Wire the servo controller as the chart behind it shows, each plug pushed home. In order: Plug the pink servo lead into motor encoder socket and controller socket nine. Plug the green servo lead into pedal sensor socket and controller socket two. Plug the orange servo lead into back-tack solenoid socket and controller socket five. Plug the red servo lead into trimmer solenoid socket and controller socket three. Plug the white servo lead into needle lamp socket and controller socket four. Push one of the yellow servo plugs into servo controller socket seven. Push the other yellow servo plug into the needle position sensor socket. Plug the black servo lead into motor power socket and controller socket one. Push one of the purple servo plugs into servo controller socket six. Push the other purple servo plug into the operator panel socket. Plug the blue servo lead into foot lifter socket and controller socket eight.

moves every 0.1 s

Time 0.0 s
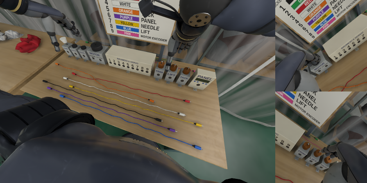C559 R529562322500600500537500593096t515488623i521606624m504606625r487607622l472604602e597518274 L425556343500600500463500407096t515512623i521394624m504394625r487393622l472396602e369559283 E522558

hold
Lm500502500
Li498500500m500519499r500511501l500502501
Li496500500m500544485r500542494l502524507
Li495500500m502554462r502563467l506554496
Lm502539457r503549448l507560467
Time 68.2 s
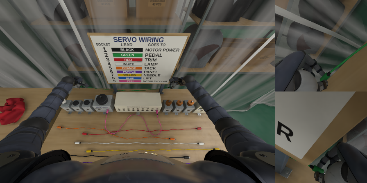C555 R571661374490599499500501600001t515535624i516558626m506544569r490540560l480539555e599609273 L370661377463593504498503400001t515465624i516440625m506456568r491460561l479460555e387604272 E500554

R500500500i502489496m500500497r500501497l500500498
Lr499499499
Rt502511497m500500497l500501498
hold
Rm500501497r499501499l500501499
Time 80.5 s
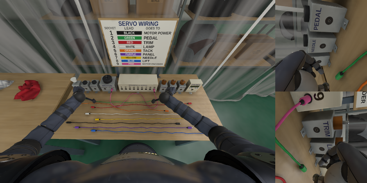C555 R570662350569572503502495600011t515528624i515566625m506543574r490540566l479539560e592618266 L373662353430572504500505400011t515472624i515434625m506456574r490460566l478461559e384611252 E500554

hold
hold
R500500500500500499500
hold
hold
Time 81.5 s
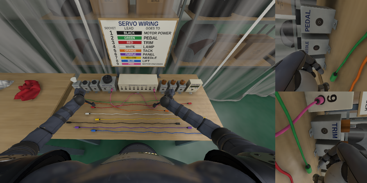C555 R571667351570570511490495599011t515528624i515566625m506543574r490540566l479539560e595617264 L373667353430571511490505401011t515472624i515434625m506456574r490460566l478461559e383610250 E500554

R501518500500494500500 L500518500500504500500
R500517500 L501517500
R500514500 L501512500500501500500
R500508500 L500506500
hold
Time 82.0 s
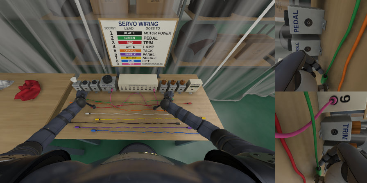C555 R571674351570570515485494599011t513529624i515566625m506543574r490540566l479539560e594618263 L373674354430570514486505401011t513471624i515434625m506456574r490460566l478461559e386613250 E500554

hold
hold
R501501500t503504500i501495500 Lt502496500i500504500
L499500500
Rt502504500i500495500 Li500504500
R500501500t502504500i500494500 Lt502496500i500504500
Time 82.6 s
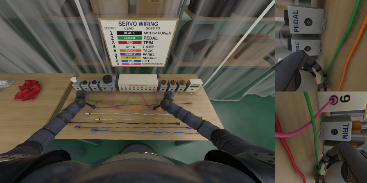C555 R571674351570570515485495599006t513532624i516562626m506543574r490540566l479539560e594618263 L373674354430570514486505401006t514468624i516438625m506456574r490460566l478461559e385612250 E500554

Rt502504500i501494500 Li500504500
R500500500t502505500i501493500 L501499500t501496500i500504500
R500493500499498500500t502501500i501496499 L501491500499502500500t501498500i500499500
R499484500499497500500t502506498i501492497m500500499r500500499l500500499 L501481500499504502500t501497499i501504499
R492475500500494500500t501509497i501491496m500500497r500500497l501500497e511491502 L503474501497507504500t501495498i501507498m500500497r500500498l501500498e483482500
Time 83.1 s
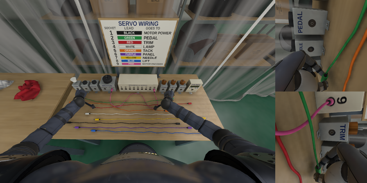C555 R571672350569570516483495598003t514532625i516558626m506543574r490540566l479539560e596617262 L373671353430570514484504401003t514466625i516440626m506456574r490460566l478461559e383610249 E500554

R483472500500491501500t500507498i500495498e510491504 L507472501495511505500t501496499i501506498r500500497
R472473501500488500500t500506498m500500497r500500497l501500497e504494506 L509473502494513506500t501494498i501506498m500500497l501500497
R463477502500486500500m500500497r500500497e499497508 L512478502494514507500t501495499i501504499m500500497r500500497
R459481502500485500500m500500497l500501498 L512484502494515508500t500494499m500500497l500500498
R458486502500484500500 L512488501493515508500t500495499m500500497r500499498l500499498
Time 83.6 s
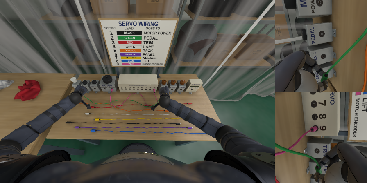C555 R557658352564571530463495593003t514533624i516558626m506544570r491540561l479539556e597615266 L378657355427564524462492408002t515466624i516441625m506456570r491460562l479461556e374600250 E500554

R458491500500484500500m500500498r499501499 L512493499493515507500
R458495498500484500500 L513497498494515507500
R457498498500483501500 L512500497494515507500m500500499r499499499
R458500498500484501500e491500510 L512501497493515507500
R458500498500484500500i501494498m500500499r500501499l500501499 L512500498493515507500
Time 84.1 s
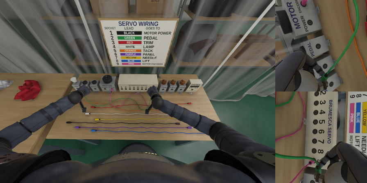C555 R530655352551571549434495575003t514533624i516558626m506544568r490541560l479540555e592616271 L386655354427556539439472426002t514466624i516441626m506456567r490459560l479460554e371594252 E500554

R458500498500484500500i501495499 L513500498494515507500
R458500497500484501500 L512500498494515507500
R457500497500484501500i501494498 L512501497493514507500
R457500498500484500500 L512500497493514507500
R457500498500484500500e485496517 L512500498494515508500
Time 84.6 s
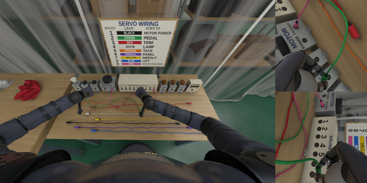C555 R506655352534570562415495552003t514533624i516557626m506544567r490542560l478541554e583616277 L393655353433552552426455450002t514466624i516441626m506456567r490459560l479460554e369589254 E500554

R457499499500484501500t501507498 L512500498494515508500
R457500499500483501500 L512501497493515507500
R459503500500483500500t501508498i501494498m500500499r500500499 L512502499493515507500
R462508502500484500500t501509498i501492498m500500498r500501498l500500499 L511506501493515507500
R467514507499484501500t501510497i501491497m500501498l500500498 L510513505493515507500
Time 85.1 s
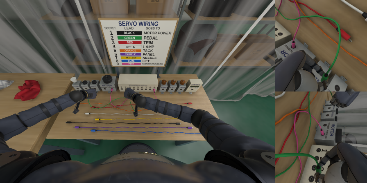C555 R482656352514570570403495524002t514534624i516558626m506544566r490542559l478541553e574613286 L399656353442550565423439478002t514466624i516441626m506456567r490459560l479460554e369586258 E500554

R472520511499485501500t501510497i501489496m500501498r500501498l500501498 L508520509494514507500t501495498i500506498
R478521514500487500500t502511497i502488496m500501498r500501498 L507522512494513506500
R484518514500489500500i502489496 L505520513495511505500
R492510514t502512496 L503512514497507504500
R498503513500498501500 L502505514
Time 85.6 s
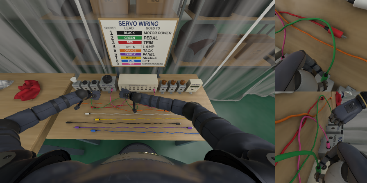C555 R471665359499571571400495503003t513534624i516557625m506545563r490543556l478542551e565609293 L403666360451551571428430501002t514466624i516442625m506456567r490459560l479460554e374590266 E500554

R501500508t502510497i501491497 L501500509
Rt502506499i501494499
R500500500t502505499i501496499m500499501r500499501l501499501
Ri501495498m500499502r500499502 L500500500
Rm500499503r500499502l501499502
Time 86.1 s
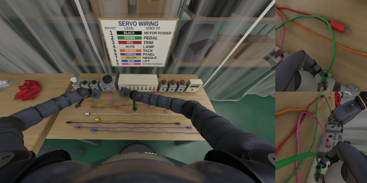C555 R471665362498571571400495502003t514533624i516558626m506545564r490542557l478541552e564608295 L403666362451550571429430501002t514466624i516442625m506456567r490459560l479460554e375590268 E500554

hold
hold
R500500500501500500500 L501499500
R500500500502500500500 L500499501
R500500500503500500500 L500499501500499500500
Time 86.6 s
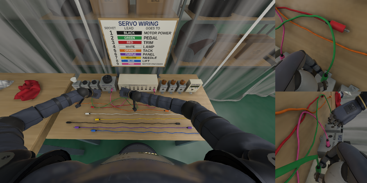C555 R471665362498569572400495502003t514533624i516558626m506544566r490542559l479541553e564608294 L403666363452551571428430501002t514466624i516442625m506456567r490459560l479460554e375590269 E500554

R501500500503500500500 L500499501
R501500500502501500500 L501499501499499500500
R501500500502501500500 L500499502
R500500500503500500500 L500499501500499500500
R500500500503500500500 L500499501500499500500
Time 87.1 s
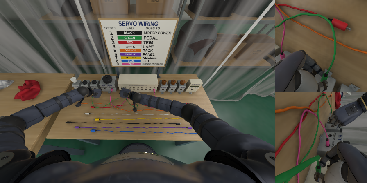C555 R471665362498566575400495502003t514533624i516558626m506544566r490542559l479541553e564611291 L403666363450551570428430500002t514466624i516442625m506456567r490459560l479460554e376591269 E500554

R500500500503501500500 L500500501500499500500
R500500500503501500500 L500499501500499500500
R500500500503500500500 L500499501499499500500
R500500500503500500500 L500499503
L500500503500499500500
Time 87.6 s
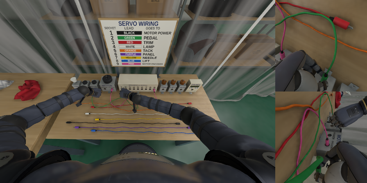C555 R471665362499562579400495503003t514533624i516558626m506544566r490542559l479541553e563614289 L403665364449552569428430500002t514466624i516442625m506456567r490459560l479460554e376591270 E500554

R501500501502501500500 L501500503
R501500502503501500500 L501500503
R500501502502500500500 L500499503
R500500505501500500500 L500499502
R500499507501500500500 L500500502
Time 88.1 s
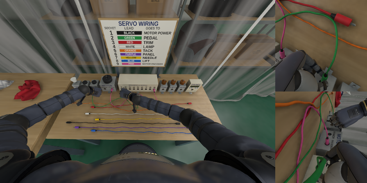C555 R471665364500559581400495503003t514533624i516558626m506544566r490542559l479541553e562615287 L403665366449552569428430499002t514466624i516442625m506456567r490459560l479460554e377591271 E500554

R500500504 L500500502
Lt500495499
R501500500
hold
hold
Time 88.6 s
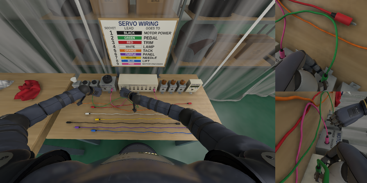C555 R471665365500559581400495503003t514533624i516558625m506544566r490542559l479541553e562615288 L403665366449552569428430499002t515466624i516442625m506456567r490459560l479460554e377591272 E500554

Rt500506498i500495499r500500501
hold
Rt500509497i501491497 Lt500491498i501509497r500499499
R500501501t501511497i502488496m500500499r500500498l500501499 L500500501t500489497i502511496m500500498r500499498l500499498
Ri502488496m500501498l500501498 Lm500500497
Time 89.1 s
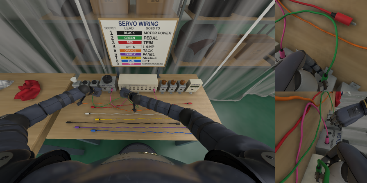C555 R471666365500559581400495503002t513534624i516558626m506544566r490542559l479541553e562615288 L403665366449552569428430499002t514466624i516442625m506456566r490458559l479459554e377591272 E500554

R500500501m500501497r500501498 L500500502t500488496i502512496r500499498l500499498
R500500502t503512496r499501498 L500500503t501485495i502514495m500499498r500499498
R501501505l500500499 L500500505t501483494i503517493l500500499
R501501507 L501500507t501481493i503519492
R502501508t502514496i502486495 L501500508t502478492i504522491m500500499
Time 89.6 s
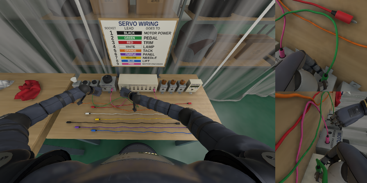C555 R471666366499559581400495503002t514534624i516558626m506545563r490543556l478542551e561615289 L403665368449551569428430499001t514465624i516443625m507455563r490457556l478458551e378592273 E500554

R503502510t502517495i503484494 L501501509t502476490i504523489
R503502511t502519493i503481492 L501501510
R503501512t502521492i503479491 L501500511i504523489
R504502514t502523491i504476490 L500501513
R504503514t503524490i503475489 L500501514
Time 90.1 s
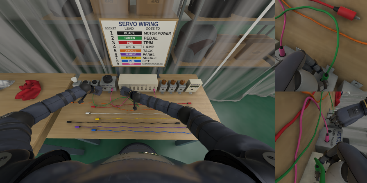C555 R472666369499559581400494503001t514536623i521557626m506545563r489543556l478541551e560613291 L404666370448552568428430499001t516465624i517443625m507455563r490457556l478458551e380592276 E500554

hold
hold
hold
hold
R502501506t503512496i502487495 L500501505t499488496i502512496
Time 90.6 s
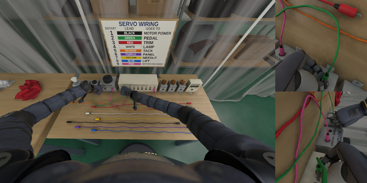C555 R472666370499559581400494503000t512536623i516558626m506545563r489543556l478541551e560613291 L404666371448552568428430499001t516465624i516444625m507455562r490457556l478458551e380592276 E500554

R500500502t499500500i500499500 L500500501t499500500i500500501
R500496498500501500500t500499500i500501500 L503497499t500501500i500499500
R501489495500502500500t500498500i500503500 L506491496501499499500t500502500i500498500
R502479489500504500500t501497500i500503500 L510483490502496498500t500504500i499496499
R502473482500506500500t501494500i499506499m500500502r500499502l500499501e512500497 L512477485503494497500t500505500i499494500m500500502r500502502l500501502
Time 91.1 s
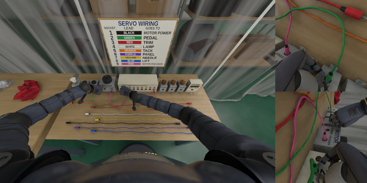C555 R472663366501559581400495505004t511534623i516561626m506545563r489543556l478541551e563614288 L405663368448551568428431497004t516468624i516442625m507455563r490457556l478458551e378591272 E500554

R509474479499510501500t502496500m500501504r500499504l501497503 L506480484504491496500t499503500i499495500m500501507r500501504l500501503
R518480480499515501500t502497501i499503500m500500505l501498505 L495485487505487494500t499502500i499496500m500501505r500501503
R525490482499517501500t502499501m500497505r500499506 L488493490506486493500i500498500m500501507r500501506l501502504
R529497485499518501500m500497505 L483497492507486493500m500500505r500501505
R531501486499519501500t501500500m500500505r500499504l500500502 L481499492507485493500m500500505r500501505l501501503
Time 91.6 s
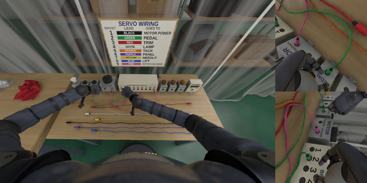C555 R481653356519561577404493529011t514528624i515566626m507543569r490541562l478539556e568620279 L404655361440551561424440476011t515472624i515435625m507457570r490460563l478461556e373590264 E500554

R531501486499519501500r500500502 L481499492507485493500r500500502
R531501486499519501500m500500502r500500502l501500502 L480499492507485493500r500500501l500500502
R530501486499519501500m500500501l501500502 L480500492507485493500
R530501486499518501500e503508483 L480500492507486493500
R530501486499518501500l500500501e503506484 L480499492507486493500
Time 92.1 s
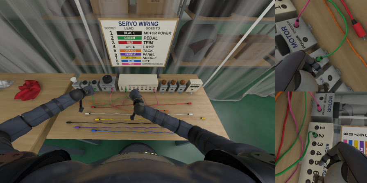C555 R499653348542563565421491560011t515528624i515566626m507543574r490541566l479539559e571626268 L393655356431553550428456447011t515472624i515435625m507457574r490460566l478461559e370590256 E500554

R531501486499519501500e501506484 L480499492507485493500
R531501487499519501500 L480499492507485493500
R530501487498518501500 L480499492506485493500
R530500487498518501500 L480499492506485493500
R531501487499519501500 L479499492507485493500
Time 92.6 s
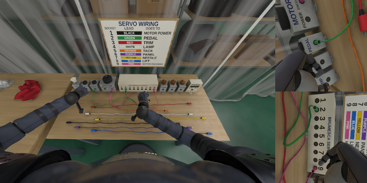C555 R518654339561567543448492585011t515528624i515566626m507543574r490541566l478539559e572629259 L380654351427558535443475422011t515472624i515435625m507457574r490460566l478461559e369590249 E500554

R531501487499519501500 L479499492507485494500e497498491
R531501487499518501500 L480500492507485494500
R532502487498518501500 L480501493507486493500
R534505487498518501500 L479504493507486493500
R535507487499518501500e506500490 L478506493507485493500
